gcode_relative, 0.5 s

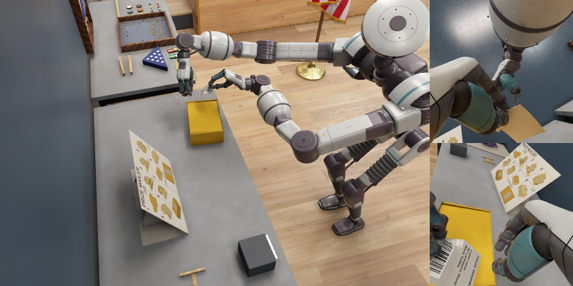R 918 -403 189, -12 8 -99, 52 85 1, 15, tips 21 40 154, 30 76 154, 6 76 154. L 798 -383 213, 84 -23 -50, -48 12 -87, 0, tips 21 -49 152, 30 -65 154, 6 -65 155. Base. Camera 1150 1023 1303, -17 -67 -72, -96 27 -2

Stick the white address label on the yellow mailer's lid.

T1 G91 G1 X0.0 Y0.0 Z0.0 A0.0 B0.0 C0.0 S14.7
T2 G91 G1 X25.5 Y56.8 Z-4.3 A-0.1 B-0.1 C8.0 S0.0
T2 M100 (thumb) 0.0 0.0 -0.1
T2 M100 (index) -0.6 1.0 -0.2
T2 M100 (middle) 0.8 1.6 -1.0
